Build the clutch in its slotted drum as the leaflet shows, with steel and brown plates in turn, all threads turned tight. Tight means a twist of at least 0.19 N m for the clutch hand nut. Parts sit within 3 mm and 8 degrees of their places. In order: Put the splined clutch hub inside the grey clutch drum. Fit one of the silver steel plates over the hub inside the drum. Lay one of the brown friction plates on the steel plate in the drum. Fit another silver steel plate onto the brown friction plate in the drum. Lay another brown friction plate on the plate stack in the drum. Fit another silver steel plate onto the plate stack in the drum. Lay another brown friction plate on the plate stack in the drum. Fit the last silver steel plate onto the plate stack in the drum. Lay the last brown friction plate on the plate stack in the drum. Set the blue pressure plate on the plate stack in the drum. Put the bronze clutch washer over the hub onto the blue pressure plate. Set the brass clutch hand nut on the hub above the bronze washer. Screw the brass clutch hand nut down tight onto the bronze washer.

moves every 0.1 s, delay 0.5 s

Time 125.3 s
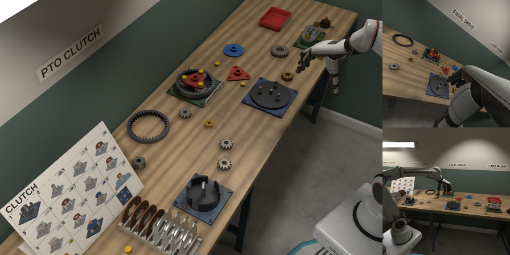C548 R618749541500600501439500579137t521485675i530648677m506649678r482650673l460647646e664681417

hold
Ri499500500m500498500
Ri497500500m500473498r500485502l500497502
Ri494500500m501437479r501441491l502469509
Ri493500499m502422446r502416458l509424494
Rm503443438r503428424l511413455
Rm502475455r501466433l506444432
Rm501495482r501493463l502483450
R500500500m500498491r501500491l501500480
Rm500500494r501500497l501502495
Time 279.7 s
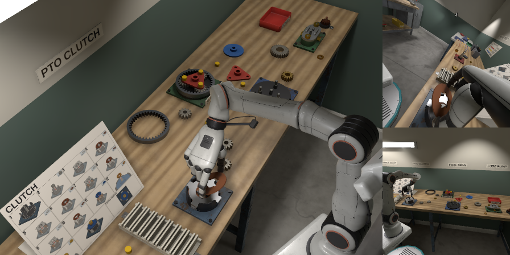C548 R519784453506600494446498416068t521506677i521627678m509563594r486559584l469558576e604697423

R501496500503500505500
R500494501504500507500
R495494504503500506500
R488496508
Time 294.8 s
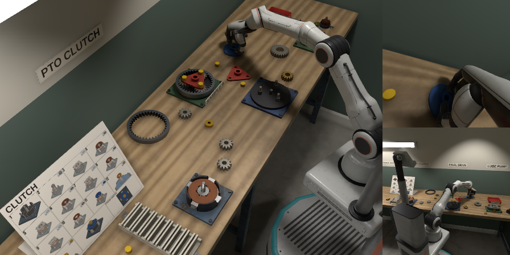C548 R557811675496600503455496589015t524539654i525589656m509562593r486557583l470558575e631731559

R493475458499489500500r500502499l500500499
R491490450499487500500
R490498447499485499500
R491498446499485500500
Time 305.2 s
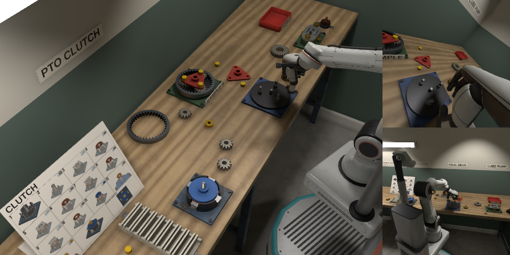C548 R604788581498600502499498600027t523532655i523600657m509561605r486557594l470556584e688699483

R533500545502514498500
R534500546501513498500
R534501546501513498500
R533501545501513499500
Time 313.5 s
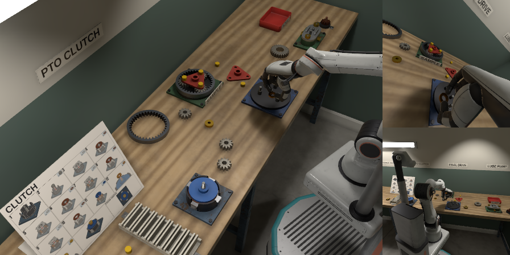C548 R584788562500600504442496582012t525542655i525586657m509564589r486560580l469560572e693700483

R467500458498482501500
R466501457498483502500
R466501457498483502500
R466500457498483501500
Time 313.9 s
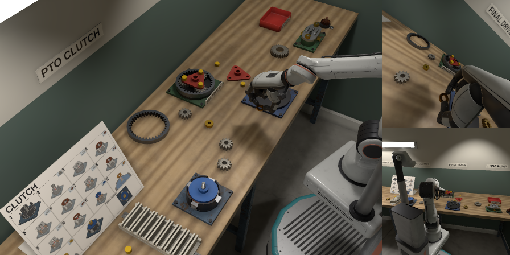C548 R569788543499600504423497564012t525542655i525586657m509564589r486560580l469560572e692699490

R466500458498483501500
R466500458498483501500
R466500457498482501500
R467501457498482501500
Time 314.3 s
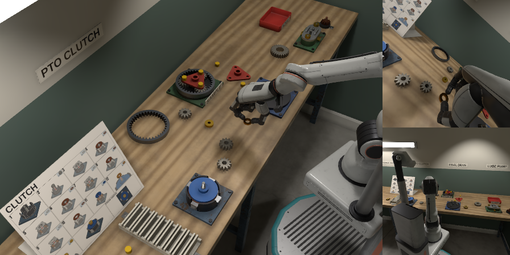C548 R554788525498600503409497542012t525542655i525586657m509564589r486560580l469560572e685697495

R468501458498483501500
R467500457498483501500
R467500457498483501500
R467500457498483501500
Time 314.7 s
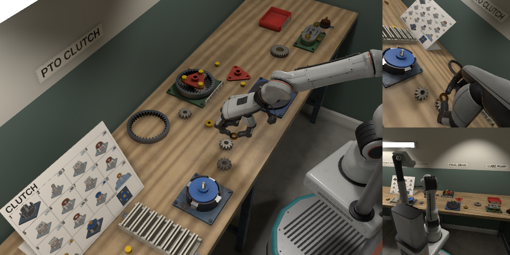C548 R539788507498600502402498517012t525542655i525586657m509564589r486560580l469560572e672695498

R467500459498483501500
R470500462498485502500
R473501465497486502500
R478501472498489501500
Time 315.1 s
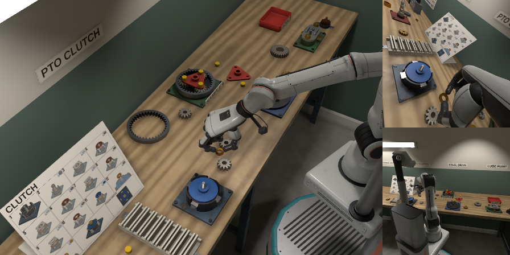C548 R524788489499600502400499491012t525542655i525586657m509564589r486560580l469560572e657696498

R483500480498492501500
R491500488498496501500
hold
R500500499
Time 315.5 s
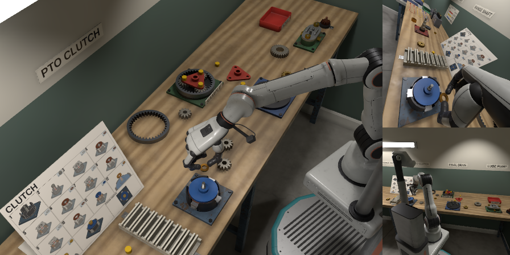C548 R510788471498600501406499467012t525542655i525586657m509564589r486560580l469560572e640700496

hold
hold
hold
R501499501500499500500
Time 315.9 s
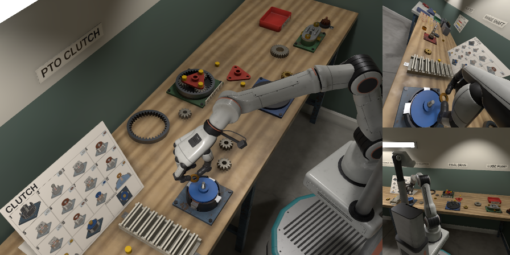C548 R502788462498600499411498455012t525542655i525586657m509564589r486560580l469560572e631704494

hold
hold
hold
hold
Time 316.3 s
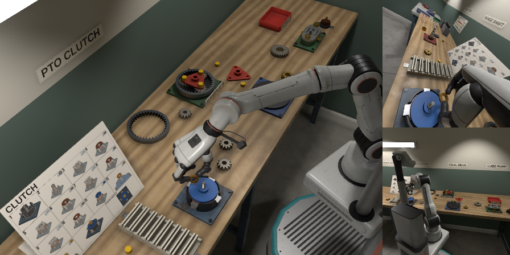C548 R502788461498600499411497455012t525542655i525586657m509564589r486560580l469560572e631704494

hold
R502499501
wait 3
R510499498
R519499495500500501500t501518492r499501499
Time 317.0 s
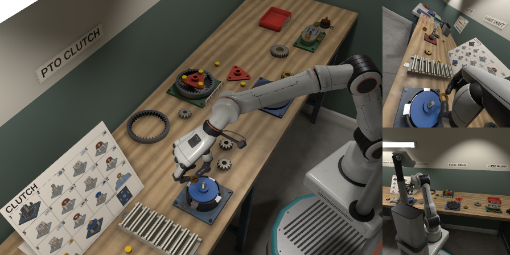C548 R502788462498600499411497454012t525542655i525586657m509564589r486560580l469560572e631704494

R520498494501500502500
R517500496
R510505498
R504509499
R501513500
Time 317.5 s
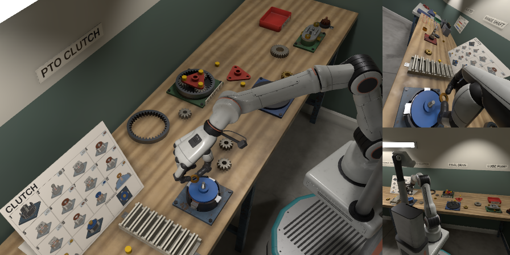C548 R504789461498600499411498454012t525542655i525586657m509564589r486560580l469560572e632703494

R501514500
R501512500
R501509500
R501505501
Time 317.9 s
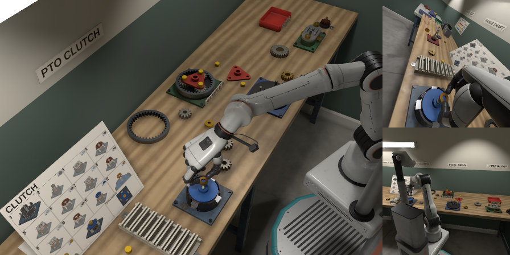C548 R510789459496600500411496455012t524543655i525587657m509564589r485561579l469560572e639700494

hold
hold
hold
hold
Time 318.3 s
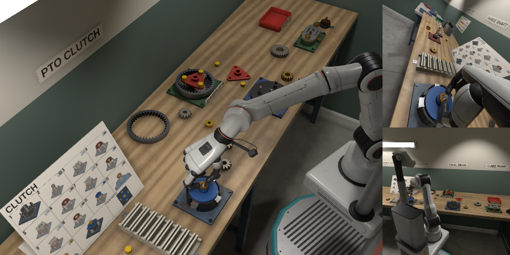C548 R510795459497600500411497454012t524543655i525587657m509564589r485561579l469560572e637701494

R501499500t501509496i502492496
Rt500499500i500499500
Ri500501500
R501497500t500498500i500502500
R501489501t500497500i500503500
R501480504t500494500i499508500m500498506r500500504l501497503
R502478517500499500500t499490501i498512499m500497510r500498505l500498504
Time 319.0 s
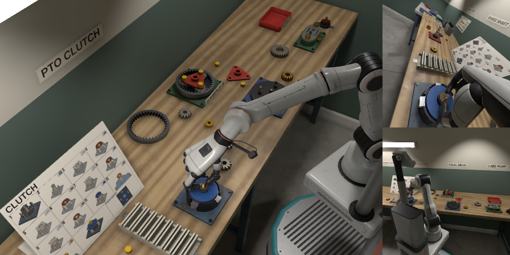C548 R510797459496600500411497454012t524543655i525587657m509564589r485561579l469560572e636701494

R504483533500498500500i498511499m500497511r500497510l501497508
R505491546499497500500t499495500m500500509r500499506l501499505
R506496552499496500500t500499499m500501506r500500505
R506500554500496499500m500501504r500500503l501500502
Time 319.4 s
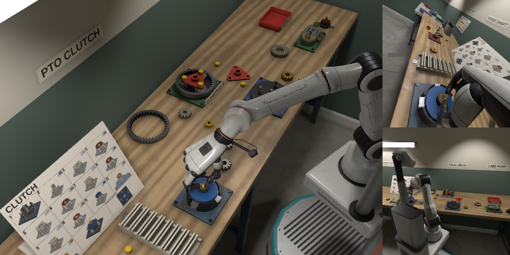C548 R510794459496600500411497454015t524540655i525589657m509564589r485561579l469560572e637701494

R505500554500497499500m500500503r500500503l501500502
R505499555500496500500r500500503l500500502
R506499555500496500500r500500503l500500503
R506500554500497499500r500499502
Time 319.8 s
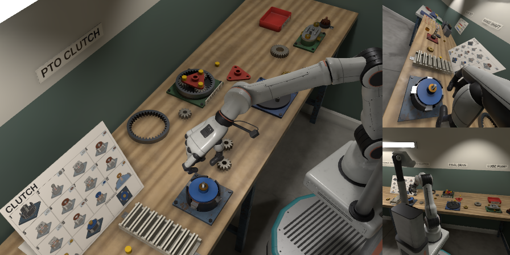C548 R512788475496600499413496451029t523531655i523601656m509561602r486558588l469556580e641700497

R506500554500497499500
R506500554501496499500l501499501
R506500554501496499500
R506500554501497499500
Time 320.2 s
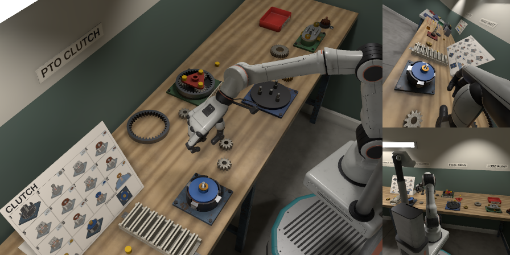C548 R515788498495600498416495446029t524531655i523601656m509562605r486558592l469556582e641700503

R506500553500497499500
R506504552500496499500
R506510549501496500500
R505525537
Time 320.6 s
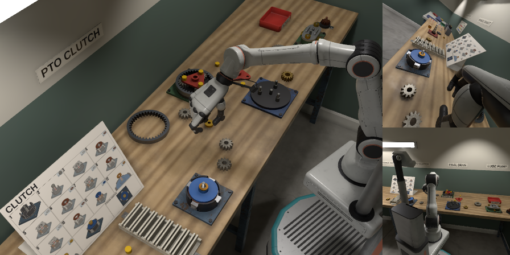C548 R517788522496600498419496441029t524531655i523601656m509562606r486557594l469555585e637702510

R503537523500499499500
R502538511
R501528503501500500500
R502514500
